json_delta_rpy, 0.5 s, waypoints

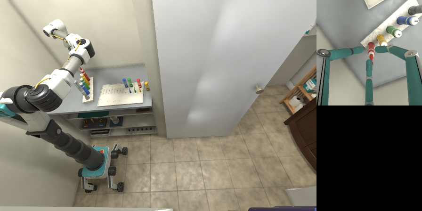R 668 -31 286, 1 0 -100, -55 84 0, 29, tips 0 -21 199, 18 11 200, -18 10 199. Base. Camera -407 -776 998, 59 7 -81, -2 -100 -9

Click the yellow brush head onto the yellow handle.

{"arm": {"position": {"x": -71.3, "y": -199.7, "z": -21.5}, "rotation": {"roll": -3.9, "pitch": 2.7, "yaw": -1.7}, "thumb": {"thumb_x": 0.0, "thumb_y": -0.1, "thumb_z": 0.0}, "index": {"index_x": 0.0, "index_y": -0.1, "index_z": 0.0}, "middle": {"middle_x": 0.6, "middle_y": 0.6, "middle_z": -0.1}}, "base": {"forward": -0.1, "left": 0.1, "turn_left": 0.0}}
